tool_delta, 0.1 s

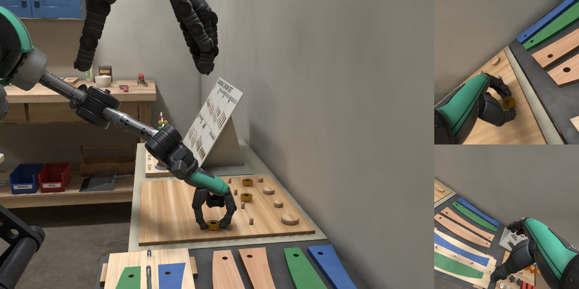R -72 31 418, 0 100 0, 99 0 12, 96, tips 15 -12 123, 21 106 124, 4 106 125, -13 107 122, -28 104 102. L -4 430 857, 1 100 1, -98 1 -22, 30, tips 15 -25 125, 23 -70 125, 6 -70 125, -10 -40 67, -21 -39 60. Base. Camera 445, 0 27 96, 100 -1 0

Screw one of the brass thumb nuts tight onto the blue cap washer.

R500500500t500500500 L500500501500500500497t500502500i500504500m500504500r500500500l500500500 B500500500
